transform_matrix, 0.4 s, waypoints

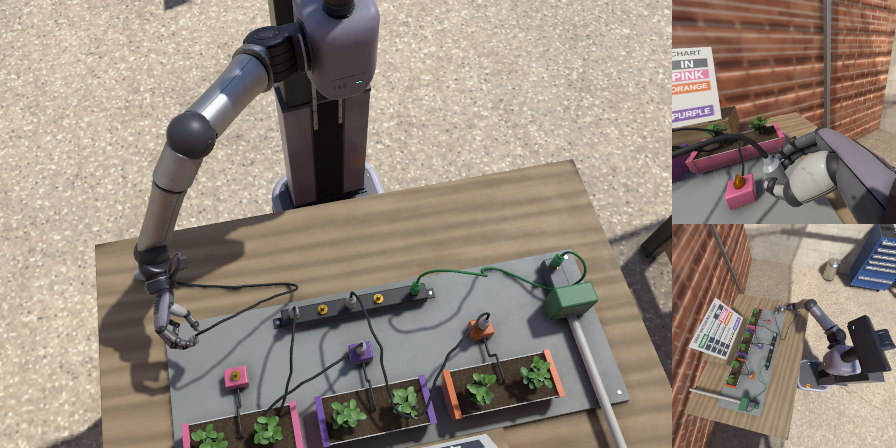R 538 -478 946, 62 56 -54, 70 -71 8, 16, tips 12 23 104, 20 51 105, 5 52 105, -9 36 46. Base. Camera 997 -300 2263, -42 13 -90, 30 95 0
matrix: 0.340 0.704 0.624 0.538 0.428 -0.706 0.564 -0.478 0.837 0.076 -0.541 0.946; gripper: 0.016; thumb: 0.012 0.023 0.104; index: 0.020 0.051 0.105; middle: 0.005 0.052 0.105; ring: -0.009 0.036 0.046
base: 0.000 0.000 0.000

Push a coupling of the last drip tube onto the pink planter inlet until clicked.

matrix: 0.294 0.635 0.715 0.570 0.246 -0.773 0.586 -0.459 0.924 0.003 -0.383 0.930; gripper: 0.002; thumb: 0.014 0.042 0.098; index: 0.019 0.042 0.102; middle: 0.004 0.043 0.101
